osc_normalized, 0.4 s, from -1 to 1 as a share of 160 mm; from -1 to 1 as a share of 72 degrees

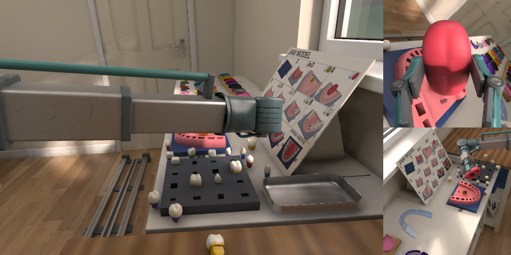R 442 -593 131, 82 55 -17, 49 -50 72, 55. Base. Camera -227 -573 338, 93 1 -36, -1 -100 -6

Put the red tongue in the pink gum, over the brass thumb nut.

[0.075, -0.018, -0.039, -0.447, -0.078, 0.146, 0.05, 0.000, 0.000, 0.000]
